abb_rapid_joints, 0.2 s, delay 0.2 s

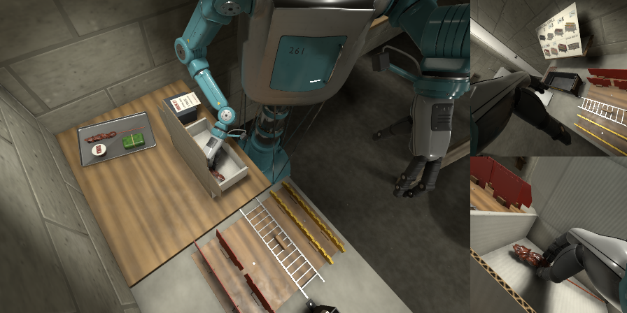R joints -25 27 -26 104 -53 -59 112, 288 -315 27, 35 -7 -93, 65 -70 30, 22, tips 16 27 125, 21 65 125, 5 64 125. L joints 89 7 -55 85 45 -108 57, 535 25 518, 0 0 -100, -100 0 0, 96, tips 15 12 123, 21 -106 124, 4 -106 125. Torso joints 443. Base. Camera 716 -309 899, -48 10 -87, 9 99 6
T_ROB_R: MoveAbsJ [-25.4,26.7,-25.9,103.9,-52.8,-59.0,111.6], vmax, fine, tool0;
T_ROB_R: g_MoveTo 22.3;
T_ROB_R: Set_thumb [15.6,27.0,124.5];
T_ROB_R: Set_index [21.3,64.9,125.1];
T_ROB_R: Set_middle [4.7,63.7,125.5];
T_ROB_L: MoveAbsJ [88.6,7.4,-54.6,84.7,44.5,-108.0,56.7], vmax, fine, tool0;
T_ROB_L: g_MoveTo 96.0;
T_ROB_L: Set_thumb [15.2,12.0,123.1];
T_ROB_L: Set_index [21.2,-105.7,124.2];
T_ROB_L: Set_middle [4.1,-106.2,125.3];
Set_torso [443.4];
Set_base [0.0,0.0,0.0];

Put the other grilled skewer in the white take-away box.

T_ROB_R: MoveAbsJ [-28.7,29.5,-23.8,115.8,-48.0,-64.1,104.6], vmax, fine, tool0;
T_ROB_R: g_MoveTo 32.3;
T_ROB_R: Set_thumb [15.6,23.0,124.5];
T_ROB_R: Set_index [21.4,70.1,125.0];
T_ROB_R: Set_middle [4.7,69.8,125.4];
Set_base [0.0,0.2,0.0];
